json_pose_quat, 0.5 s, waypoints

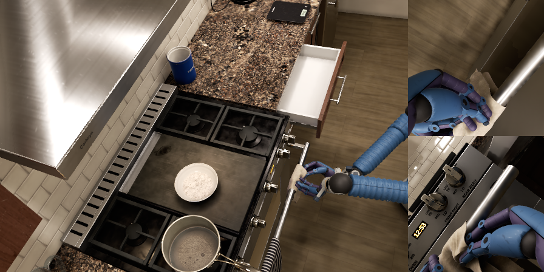R 911 -201 739, 98 10 20, 10 -100 0, 0, tips 15 33 144, 23 45 143, 7 47 143, -10 42 138. L 961 -157 780, 48 -83 -29, 21 -21 95, 0, tips 14 -41 143, 24 -45 142, 6 -48 142, -10 -42 138. Camera 1418 565 2310, -9 -61 -79, -92 36 -17
{"right": {"position": [0.911, -0.201, 0.739], "rotation": [0.039, -0.632, -0.031, -0.773], "gripper": 0.000, "thumb": [0.015, 0.033, 0.144], "index": [0.023, 0.045, 0.143], "middle": [0.007, 0.047, 0.143], "ring": [-0.010, 0.042, 0.138]}, "left": {"position": [0.961, -0.157, 0.780], "rotation": [0.582, 0.765, 0.241, 0.133], "gripper": 0.000, "thumb": [0.014, -0.041, 0.143], "index": [0.024, -0.045, 0.142], "middle": [0.006, -0.048, 0.142], "ring": [-0.010, -0.042, 0.138]}}

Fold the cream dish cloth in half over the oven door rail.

{"right": {"position": [0.911, -0.198, 0.740], "rotation": [0.004, -0.633, -0.002, -0.774], "thumb": [0.016, 0.051, 0.142], "index": [0.020, 0.035, 0.138], "middle": [0.006, 0.041, 0.140]}, "left": {"position": [0.961, -0.158, 0.779], "thumb": [0.016, -0.057, 0.140], "index": [0.021, -0.036, 0.138], "middle": [0.006, -0.042, 0.140]}}
